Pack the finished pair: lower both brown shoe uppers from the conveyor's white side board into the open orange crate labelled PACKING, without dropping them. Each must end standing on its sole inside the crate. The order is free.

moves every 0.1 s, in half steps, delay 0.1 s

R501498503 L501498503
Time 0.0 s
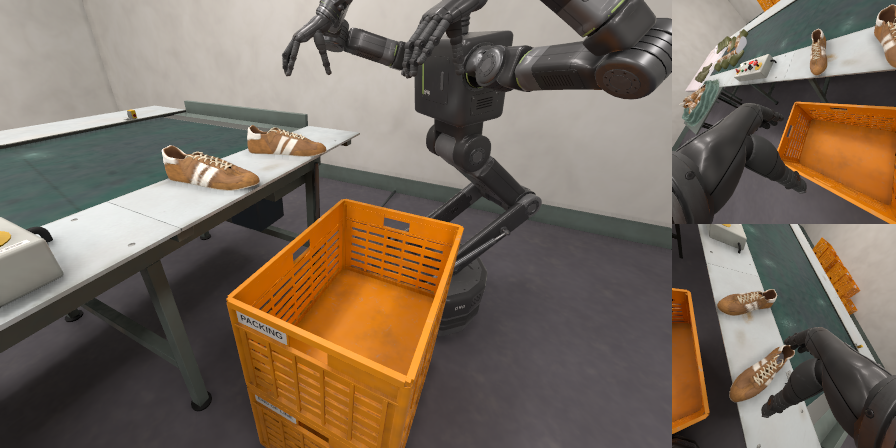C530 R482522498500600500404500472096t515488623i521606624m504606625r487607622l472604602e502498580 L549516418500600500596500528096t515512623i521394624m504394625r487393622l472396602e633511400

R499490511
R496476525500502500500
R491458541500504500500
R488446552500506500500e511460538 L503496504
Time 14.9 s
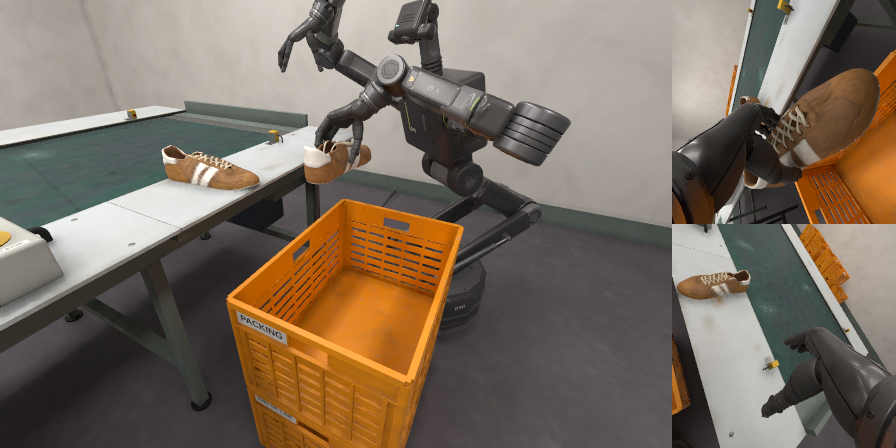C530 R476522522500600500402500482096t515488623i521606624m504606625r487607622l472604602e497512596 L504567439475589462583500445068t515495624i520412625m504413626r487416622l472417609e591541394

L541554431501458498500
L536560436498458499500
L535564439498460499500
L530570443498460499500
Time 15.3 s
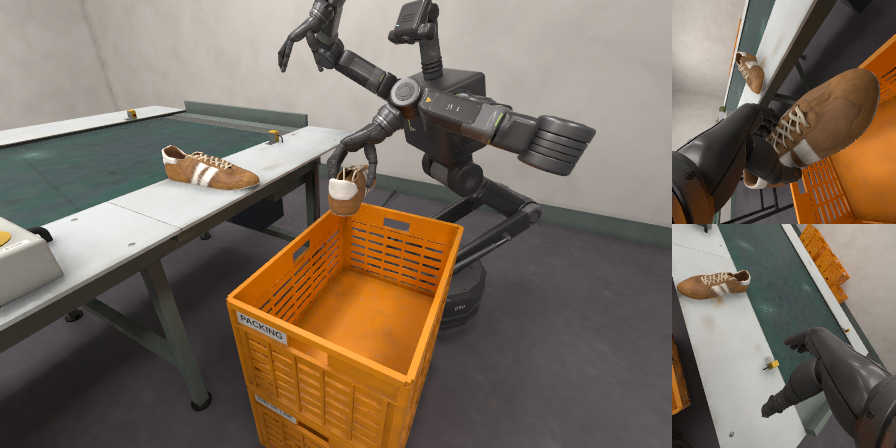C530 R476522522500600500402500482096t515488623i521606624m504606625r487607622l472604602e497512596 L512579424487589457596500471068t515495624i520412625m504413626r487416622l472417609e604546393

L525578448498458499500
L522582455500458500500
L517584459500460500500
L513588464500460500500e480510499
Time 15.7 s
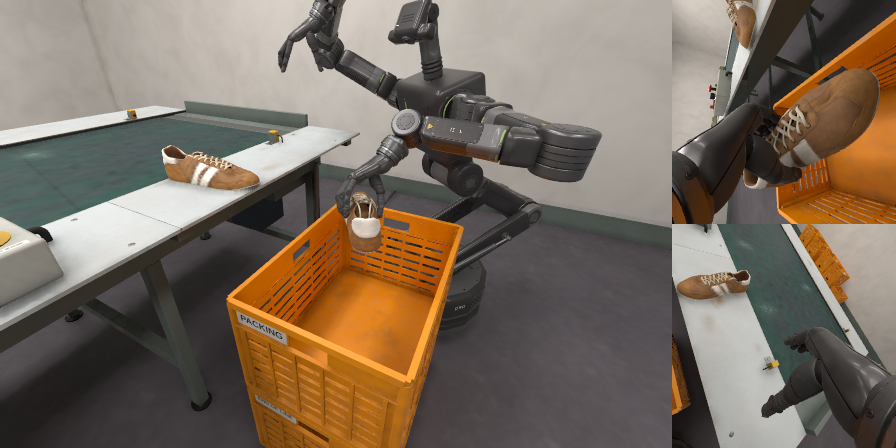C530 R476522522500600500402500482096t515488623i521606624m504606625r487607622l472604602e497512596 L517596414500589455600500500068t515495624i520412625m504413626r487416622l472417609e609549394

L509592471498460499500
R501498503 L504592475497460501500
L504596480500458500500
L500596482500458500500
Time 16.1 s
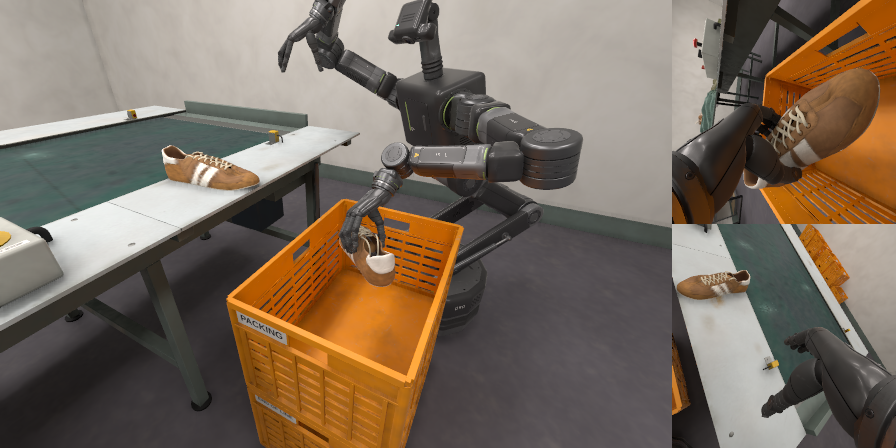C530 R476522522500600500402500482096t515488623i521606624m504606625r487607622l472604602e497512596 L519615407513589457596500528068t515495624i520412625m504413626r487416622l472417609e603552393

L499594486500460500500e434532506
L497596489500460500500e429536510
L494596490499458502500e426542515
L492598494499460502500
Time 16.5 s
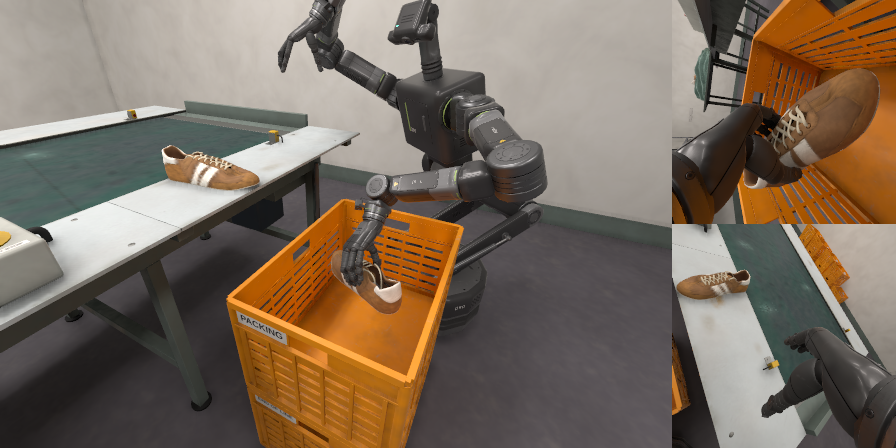C530 R476522522500600500402500482096t515488623i521606624m504606625r487607622l472604602e497512596 L519636404525589463584499555068t515495624i520412625m504413626r487416622l472417609e591559394

L490604493498462499500
L491610495498466499500
L491612495500472500500e442562537
L493612496499480502500e450560539
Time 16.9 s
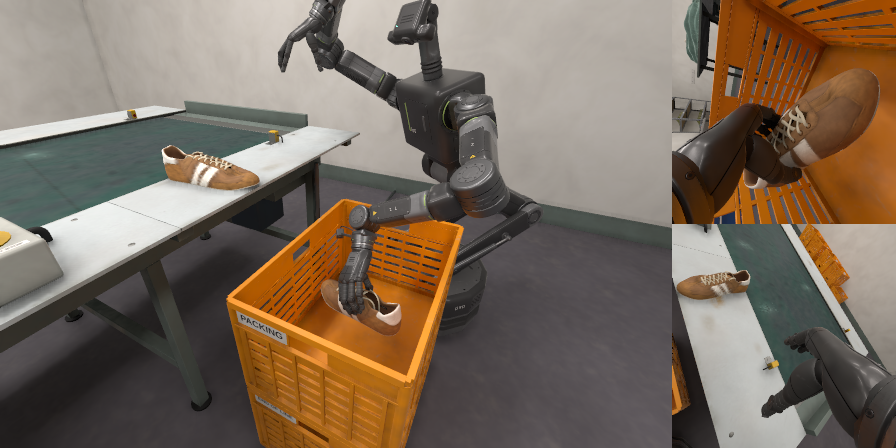C530 R476522522500600500402500482096t515488623i521606624m504606625r487607622l472604602e497512596 L518658403535589470567499574068t515495624i520412625m504413626r487416622l472417609e577571399

L496606498499488502500e462558538
L501598503e470558539
L501582503e478550533
L499564502e482540529
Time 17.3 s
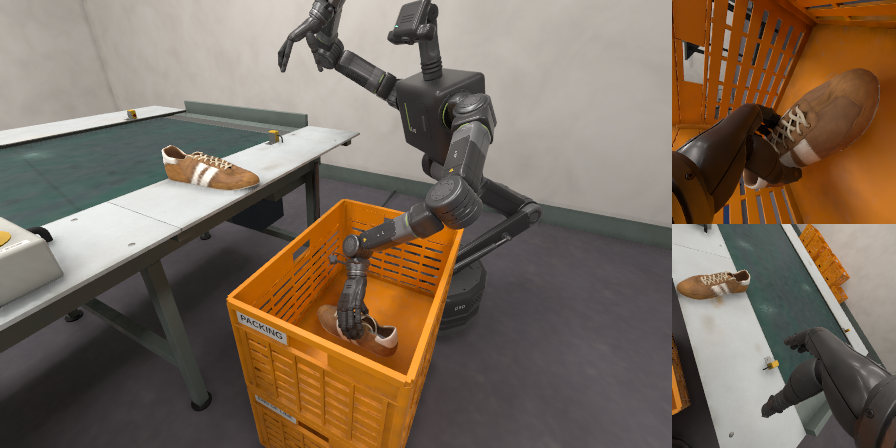C530 R476522522500600500402500482096t515488623i521606624m504606625r487607622l472604602e497512596 L517680402537589473561499579068t515495624i520412625m504413626r487416622l472417609e569583407

L500548500e487530525
L502530501
hold
hold
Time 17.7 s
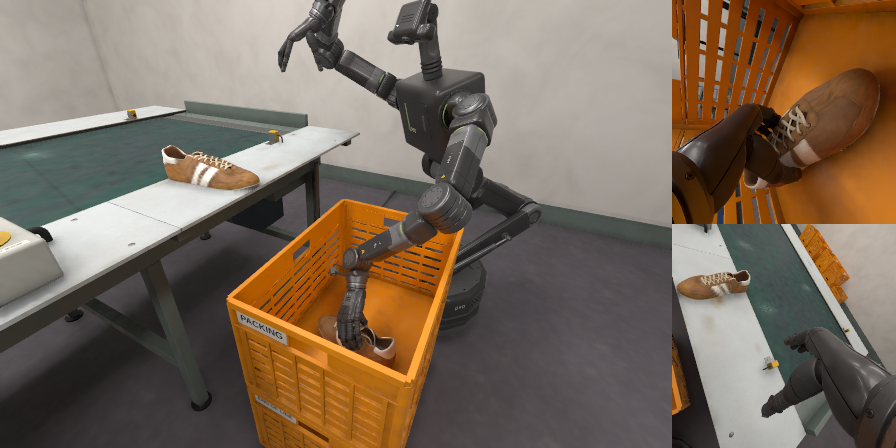C530 R476522522500600500402500481096t515488623i521606624m504606625r487607622l472604602e497512596 L517689402536589473561500579068t515495624i520412625m504413626r487416622l472417609e566589412

L499496502
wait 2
L500500500
L502506501
L502510501
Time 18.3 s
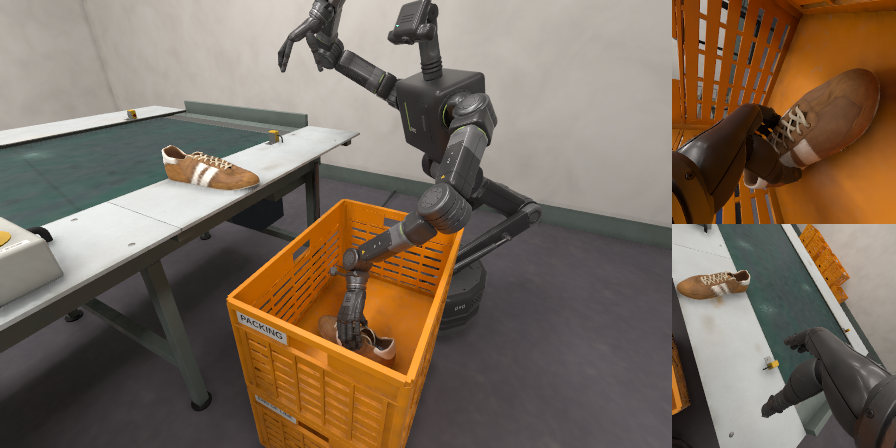C530 R476522522500600500402500482096t515488623i521606624m504606625r487607622l472604602e497512596 L517690402536589473561500579068t515495624i520412625m504413626r487416622l472417609e566589413

L500508500
L500508500
L501508503
L501508503
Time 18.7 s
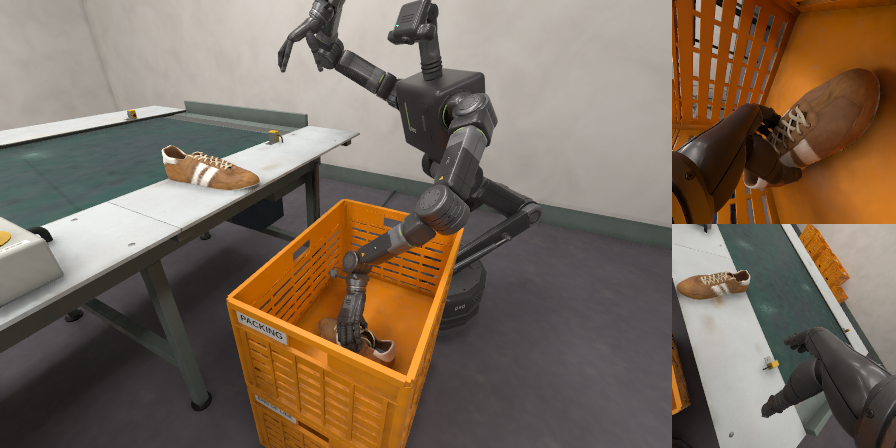C530 R476522522500600500402500482096t515488623i521606624m504606625r487607622l472604602e497512596 L517692402536589473561500579068t515495624i520412625m504413626r487416622l472417609e566591414

L499508502
L500510500
L502496501
hold
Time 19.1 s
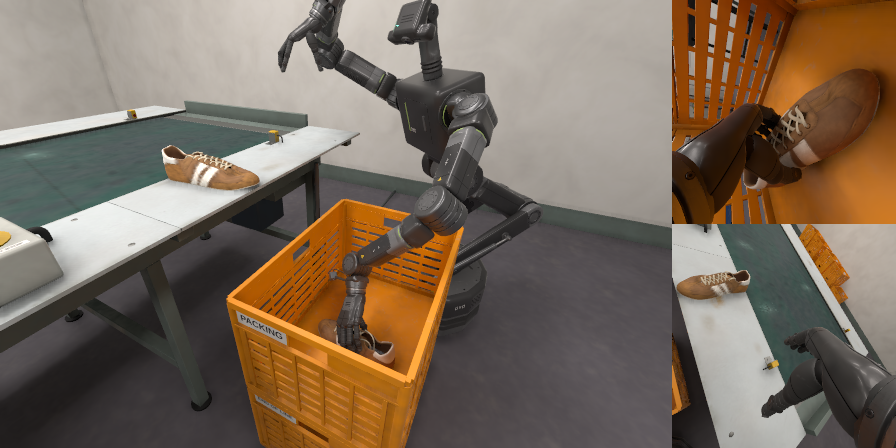C530 R476522522500600500402500482096t515488623i521606624m504606625r487607622l472604602e497512596 L517694402536589472561500579068t514496624i520412625m504414626r487417622l472417609e565593415

hold
hold
hold
hold
Lt501476498m501507499
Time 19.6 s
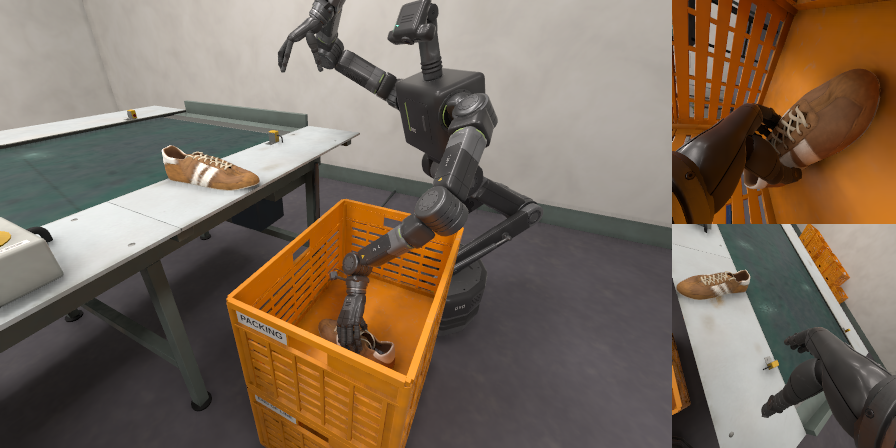C530 R476522522500600500402500482096t515488623i521606624m504606625r487607622l472604602e497512596 L517694402536589472561500579069t515496624i520412625m504414625r487417622l472417609e565592415

L500498500t500489500i500506500m500503499r500502500
L500500500t500501500i500499500m499500500r500499500
Lm500499500l500499500
L502494501t500501500i500498500m500498500r500498500l500498500
L502480501t500501500i500498500m500497500r500497500l500497500
L500462500t500503500i500497500m500496500r500496500l500496500
L499438502t500508500i500492500m500490500r500487500l500488497
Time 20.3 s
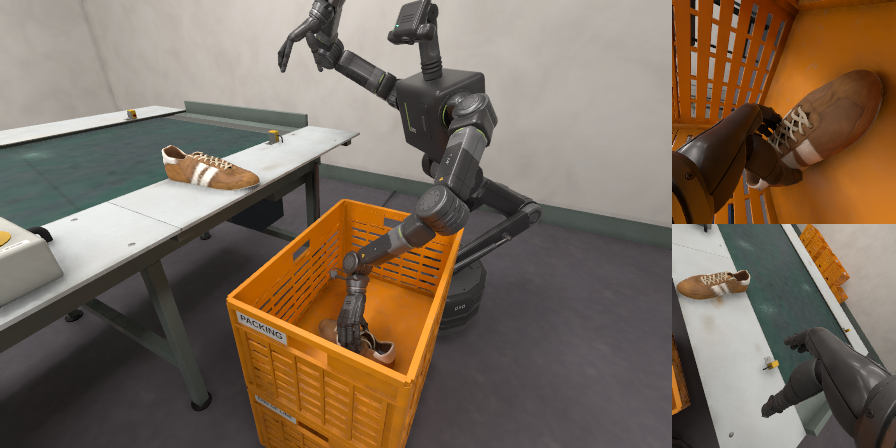C530 R476522522500600500402500482096t515488623i521606624m504606625r487607622l472604602e497512596 L517692402536589473561500579074t514498624i520409625m504411625r487414622l472414609e566592414

L502420501t501512499i500489500m500486500r500486500l500484494
L500400500i500492500e516444461
L499388502r500492500e518438462
L495380504t500501500i501498500e518438466
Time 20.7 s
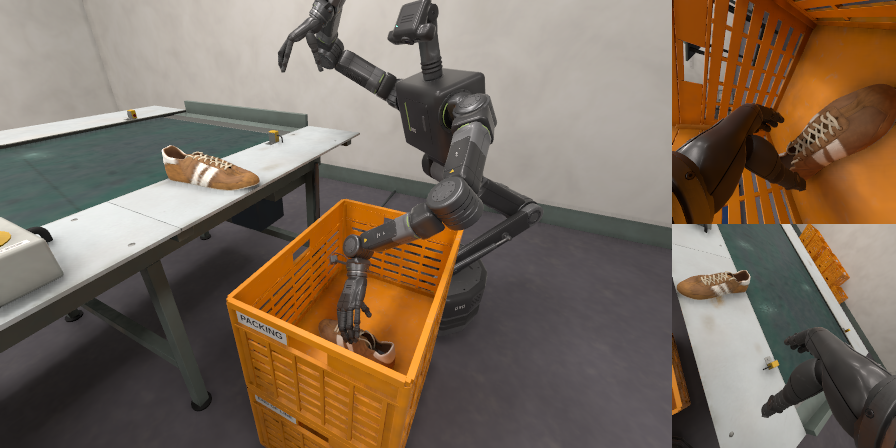C530 R476522522500600500402500482096t515488623i521606624m504606625r487607622l472604602e497512596 L517675402536589472561500579096t515510623i520398625m503397625r487400622l472398604e569583407

L494378506e519444472
L494378508502498501500e520446475
L494380508503496504500e521450477
L494378506504496509500e525450479
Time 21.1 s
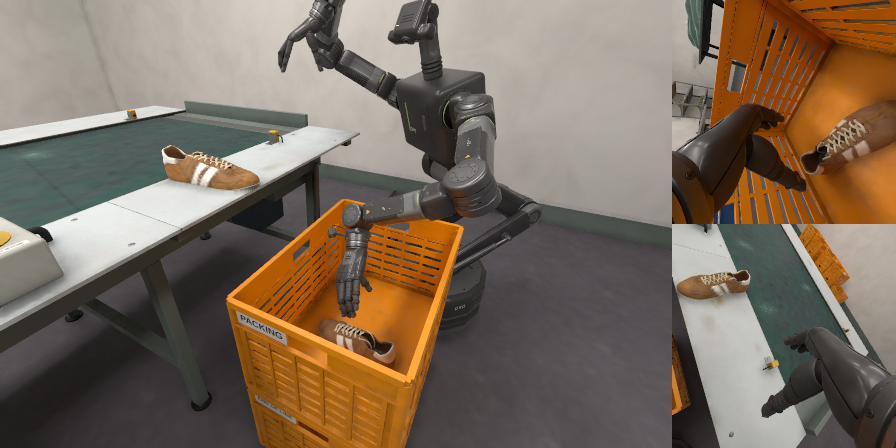C530 R476522522500600500402500482096t515488623i521606624m504606625r487607622l472604602e497512596 L516651404535590473561500580096t515511623i521396625m503396625r487395622l472397603e574571401

L494378506505496512500
L492378507508494515500
L491378509509492516500
L488378510511492517500
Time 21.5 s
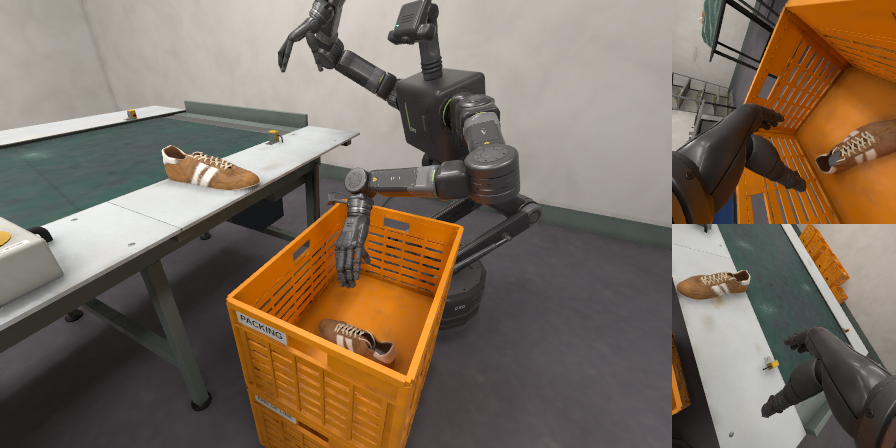C530 R476522522500600500402500482096t515488623i521606624m504606625r487607622l472604602e497512596 L514627405527594478558502582096t515511624i521396625m503396625r487395622l472397603e580562397

L484378509510494519500e514462494
L477382513510494519500e505462496
L471384516510492519500e494464499
L466388518510492519500
